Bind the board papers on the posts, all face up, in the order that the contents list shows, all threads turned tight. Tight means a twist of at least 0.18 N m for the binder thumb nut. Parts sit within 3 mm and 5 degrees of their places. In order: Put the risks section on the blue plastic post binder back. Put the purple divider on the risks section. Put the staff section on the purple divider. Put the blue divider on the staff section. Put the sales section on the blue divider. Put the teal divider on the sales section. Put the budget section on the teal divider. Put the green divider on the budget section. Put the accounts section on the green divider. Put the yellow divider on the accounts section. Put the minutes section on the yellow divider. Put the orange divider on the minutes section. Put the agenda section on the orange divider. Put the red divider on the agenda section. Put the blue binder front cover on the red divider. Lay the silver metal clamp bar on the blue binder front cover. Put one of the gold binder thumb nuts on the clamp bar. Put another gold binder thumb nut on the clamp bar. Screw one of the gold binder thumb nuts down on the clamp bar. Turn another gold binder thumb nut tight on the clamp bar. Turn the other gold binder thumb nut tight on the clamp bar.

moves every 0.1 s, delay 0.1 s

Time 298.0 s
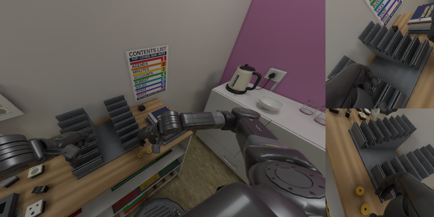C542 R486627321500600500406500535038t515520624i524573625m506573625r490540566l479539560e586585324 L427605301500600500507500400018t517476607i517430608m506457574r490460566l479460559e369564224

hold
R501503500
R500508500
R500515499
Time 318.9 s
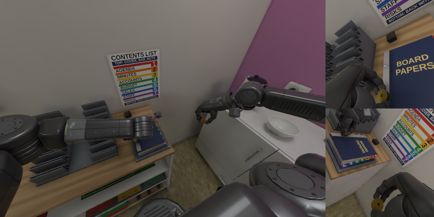C542 R554602340500600500419500559018t515529625i524562625m505563625r490543556l478542551e630544274 L468625329500600500571500430018t515472624i523438625m506439625r490457556l478458551e416558286

L500500500500541499500
L500500500500542499500
L500500500500541500500t500485496i499508498m499505498e472490481
L500499499500541500500
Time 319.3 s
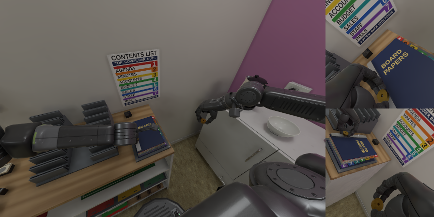C542 R554602340500600500419500559018t515529625i524562625m505563625r490543556l478542551e630544274 L469625329500600500521500402018t515472624i523438625m506439625r490457556l478458551e403555279

L500499499500541500500
L500500499500542499500e481488483
L500500499500541499500
L500500499500539499500
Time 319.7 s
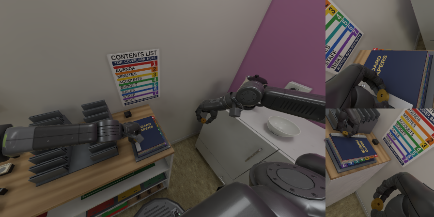C542 R554602340500600500419500559018t515529625i524562625m505563625r490543556l478542551e630544274 L469625329499600500465499406018t514471624i524437626m505439625r490457556l478458551e395551272

L500500499500535499500
L500500499500531500500
L500500500500528500500t501489497i499507498m500505498
L500500499500527500500t500496499i500503499m500502499
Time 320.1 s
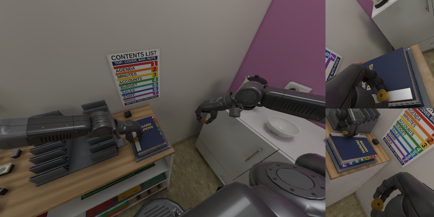C542 R554602340500600500419500559018t515529625i524562625m505563625r490543556l478542551e630544274 L469625329499600500426499432018t514471624i524437626m505439625r490457556l478458551e394544270

L500499499500525499500t500500499i500499500m500499500
L500499499500517499500t500501500i500498500m500498500
L499500499500508500500t500501500i500498500m500498500
Rt500515496i499493498m501491496 Lt500501500i500497500m500497500
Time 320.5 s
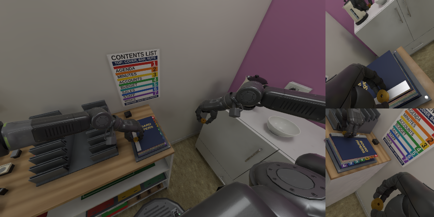C542 R554602340500600500419500559018t515529625i524562625m505563625r490543556l478542551e630544274 L469625329500600500410500455022t514474624i524436626m505437625r490457556l478458551e393552270

Lt500504500i500494500m500493500r500500501l500500501
L497501502t500505500m500493500r500503503
L494502506t501503500m501495500r500502506l501502505
L485501508t501500500r500501504l500501503
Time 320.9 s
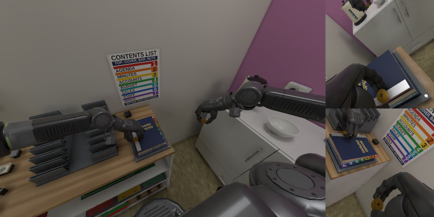C542 R554602340500600500419500559018t514529625i524561625m507563625r490543556l478542551e630544274 L469626330500600500410500456032t514477624i524430626m505430625r490459558l478459552e393552270

L478500507r500500503l501503504
L487499498r500500502l501502503
L504500485i499503499r500500502e498493498
L513500474i499504499m500502500r500500502e499485498
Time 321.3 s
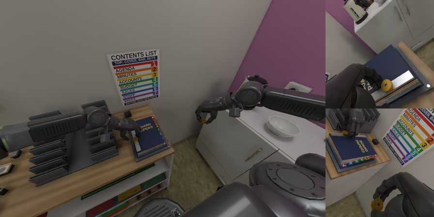C542 R554602340500600500419500559018t514529625i524561625m507563625r490543556l478542551e630544274 L464626331500600500410500456035t515477624i524426626m506428625r490459563l479462557e391555268

L516500469i500506499r500500502l500500501e498485497
L521498484r500500502e508488507
L527500503i500502500l500499501
Rt502515496 L515498518i500499500
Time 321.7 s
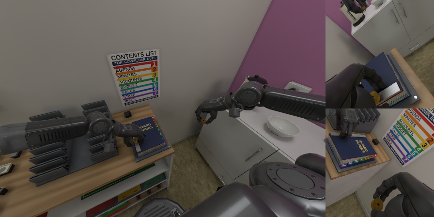C542 R554602340500600500419500559018t514529625i524561625m507563625r490543556l478542551e630544274 L471626324500600500410500456032t515477624i523431625m506429626r490459565l479462559e391550269

L496500520l500499501
L486500521
L486500523t494498500
L479499516t490495500
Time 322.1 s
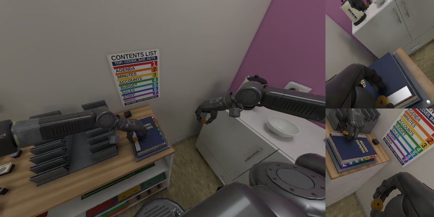C542 R554602340500600500419500559018t515529625i524561625m507563625r490543556l478542551e630544275 L471626331499600499410499456038t523482625i523430625m506429626r490459566l479461560e395553273

L471499501t491492499e485503486
L481500486t498497499e485496486
L500499478t501500500e492491492
L513499471e497488496
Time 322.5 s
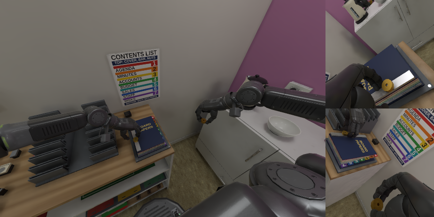C542 R555602340500600500419500559018t515529625i524561625m507563625r490543556l478542551e630543273 L464625331500600500410500456032t513476624i523428625m506429626r490459566l479461560e391554268

L515499468i501503500e497488496
L520500484t501501500i501505500e508491507
L526501504e520498519
L515498519t501500500
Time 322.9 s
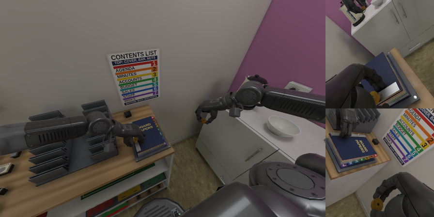C542 R554602340500600500419500559018t515529625i524561625m507563625r490543556l478542551e630544274 L471626324500600500410500456033t514477624i524430626m506429626r490459566l479461560e391550269

L496501520
L487500521i500499500
L487499523t495497500
L479499515t491495499
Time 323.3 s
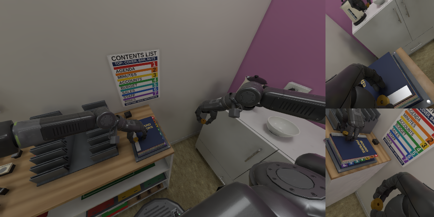C542 R554603340500600500419500559018t515529625i524561625m507563625r490543556l478542551e630544275 L471627332499600499410499456038t522483625i524430626m506429626r490459566l479461560e395553273

L471499501t492491499e484502485
L480500486t498496499
L500499478t501500500
L513499472
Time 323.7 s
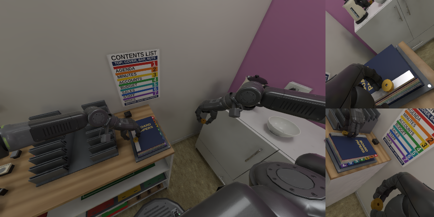C542 R554602340500600500419500559018t515529625i524561625m507563625r490543556l478542551e630544274 L464626331500600500410500456032t513475624i524427626m506429626r490459566l479461560e391554268

L514500468i500504499
L508499475t501501500i500506499
Li500502500
Lm500504499
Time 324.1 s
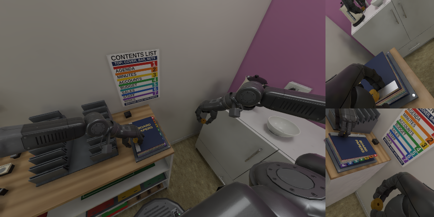C542 R554602340500600500419500559018t515529625i524561625m507563625r490543556l478542551e630544274 L468626322500600500410500456033t515477624i524430625m507428626r490459566l479461560e389551267

Li500499500m500501499
L500500500
L506500504m500501500e507496507
L519500513
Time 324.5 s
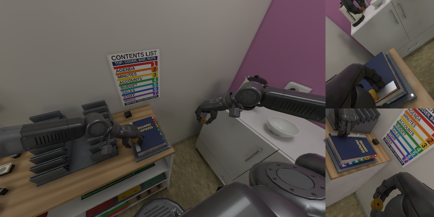C542 R554602340500600500419500559018t515529625i524561625m507563625r490543556l478542551e630544274 L469626322500600500410500456032t515477624i524430625m507429625r490459566l479461560e389551267

L520499520
L505499520
L489499519
Rt502516496m499492496 L486499523t496498500
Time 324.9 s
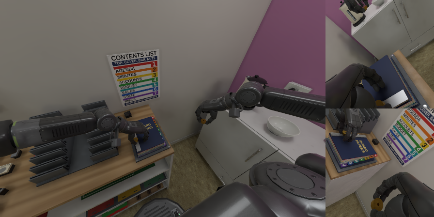C542 R554603340500600500419500559018t515529625i524561625m507563625r490543556l478542551e630544274 L473626328499600499410499456034t520479625i524429625m507430625r490459566l479461560e395552273

L483499521t492496500
L473499509t490492499e489505490
L473500493t495493499e482500483
L490499481t500499500e486495486
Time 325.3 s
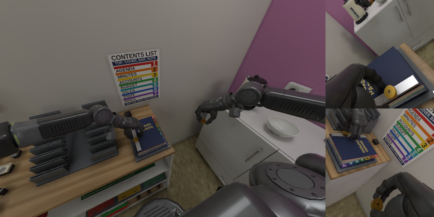C542 R554602340500600500419500559018t516529625i524561625m506563624r490543556l478542551e630543274 L465626333500600499410499456032t513476625i524429625m507430625r490459566l479461560e394555271

L509499474t502501500e494491494
L514500469e497486496
L517500475t502501500i501505500
L525499494i500503500
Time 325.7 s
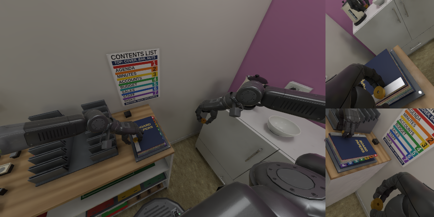C542 R554602340500600500419500559018t516529625i524561625m506563624r490543556l478542551e630544274 L468626325500600500410500456035t514477624i524428626m506425626r490459566l479461560e390552268

L522501512m500504499
L505499520
L489499521m500500499
L486499523t496498500m500499500
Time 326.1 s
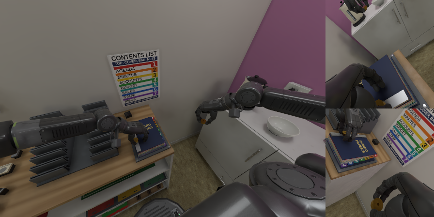C542 R554603340500600500419500559018t516529625i524561625m506563624r490543556l478542551e630544274 L473627328499600499410499456034t520479625i524430626m506430625r490459566l479461560e395552273

L483499520t492497499m500499500
Rt500516496m500493498 L474499509t490493499e490504491
L474500493t495493498e483498484
L491499482t500498500
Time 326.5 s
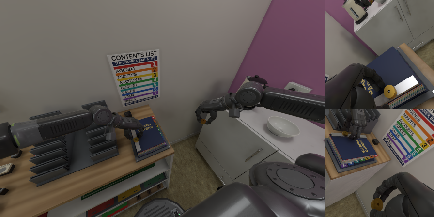C542 R554603340500600500419500559018t516529625i524561625m506563625r490543556l478542551e630543274 L465626333500600499410499456032t513477624i524430626m506429625r490459566l479461560e394555271

L508498475t502501500
L515499469m500501500
L518499474i501505499
L525500493i500504499e515492514
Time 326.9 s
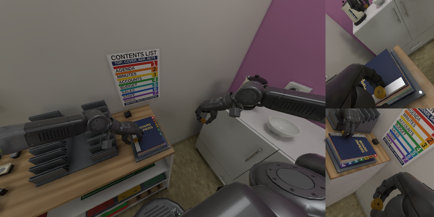C542 R554602340500600500419500559018t515529625i524561625m507563625r490543556l478542551e630544273 L468626325500600500410500456035t515477624i524429626m506425626r490459566l479461560e390552267

L522499512i500500499m500504499
L504499520i500499500m500501500
L489501520
L486500523t497498500
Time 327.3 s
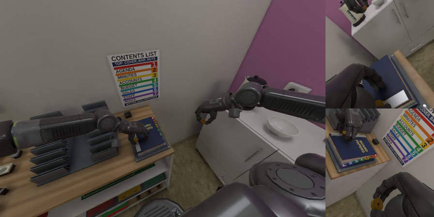C542 R554603340500600500419500559018t515529625i524561625m507563625r490543556l478542551e630544274 L473627328500600499410499456034t520478624i524430625m506430625r490459566l479461560e395552273

L487499520t492498500
L487499508
L490499494t491491499
L497500485t498497500
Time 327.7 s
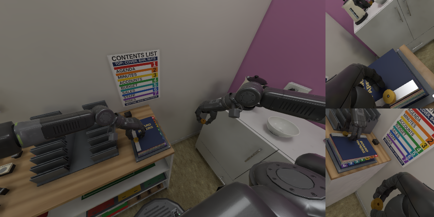C542 R554603340500600500419500559018t515529625i524561625m507563625r490543556l478542551e630544274 L469627333500600499410499456033t515478624i524429625m506430625r490459566l479461560e395555272

L502498486t501500500e497492497
L503499491
hold
hold
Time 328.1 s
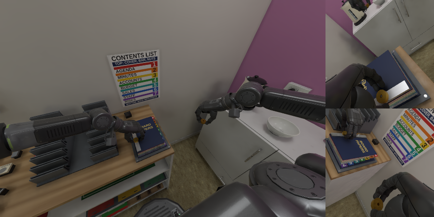C542 R554603340500600500419500559018t515529625i524561625m507563625r490543556l478542551e630544274 L469627329500600500410500456032t514476624i524429625m506430625r490459566l479461560e393553271

hold
L499499500
hold
L499499500
hold
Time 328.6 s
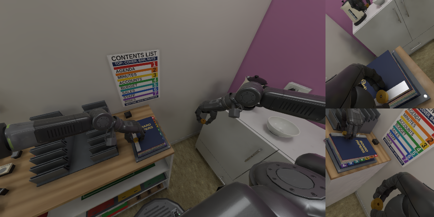C542 R554603340500600500419500559018t515529625i524561625m507563625r490543556l478542551e630544274 L469627329500600500410500456032t514477624i524429625m506430625r490459566l479461560e393553271

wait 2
L499498500
L499496500t501502500i500499500m500498500
L499491499
L499486498t500501500m500499500
R497499499500499500500 L495481497500498500500
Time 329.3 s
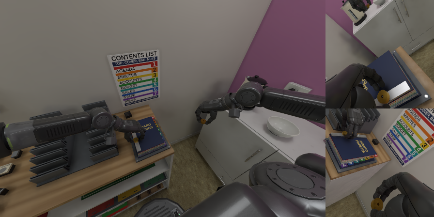C542 R554603340500600500419500559018t515529625i524561625m507563625r490543556l478542551e630544274 L469625329500600500410500456035t515478624i524429625m506428625r490459566l479461560e393553270

R493500499500498500500 L490478494500496500500t500502500i500497500m500498500
R481501500500494500500 L479479487500491500500t500508500i500492500m500492500
R466503501500490500500 L468482481500486500500t500513500i500487500m500487500e477476469
R449506503500484500500 L456486474500481499500t500511500e473473458
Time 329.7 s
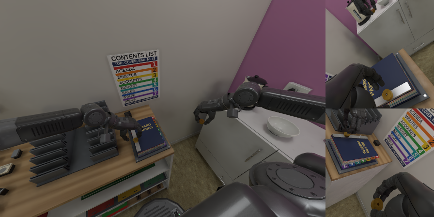C542 R551603340500600500417500556018t515529625i524561625m507563625r490543556l478542551e629545277 L465618327499600500413499451041t515481624i524425625m506425626r490459566l479461560e389547266

R436509504500480500500 L448488469500478500500e471478449
R429509504501478500500 L445489467500476500500e471484442
R427509504501477500500 L445490466500475500500e474492438
R427510503501477500500t502516496 L445491466500475500500e478497435
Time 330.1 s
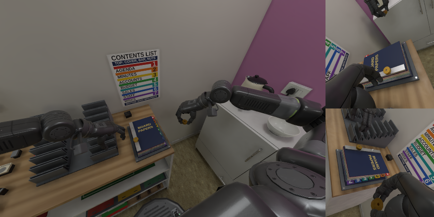C542 R528606342500600500406500533018t515529625i524561625m507563625r490543556l478542551e620560300 L446612316500600500431500428062t515491624i524415625m507415625r490459566l479461560e377538246

R427510503500477500500 L445490466499476500500
R426509502500476500500 L445489466499476500500
R426509503501476500500e427520539 L446490466499476500500e491523432
R430510502501478501500e428513531 L450491469499478500500
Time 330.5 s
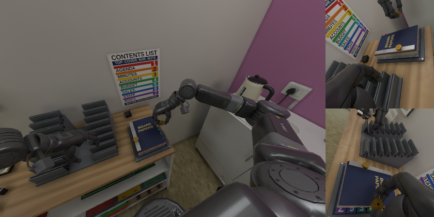C542 R500610344500600499400500501018t516529625i524562626m507563625r490543556l478542551e596575322 L424608302500600500459501409062t515492624i524415625m506415625r490459566l479461560e369539219

R436508502501480501500 L458493474499481501500
R446508502500483501500 L470494482500486501500
R455505502500485501500 L482495488500491501500
R468504502500489500500 L492497494
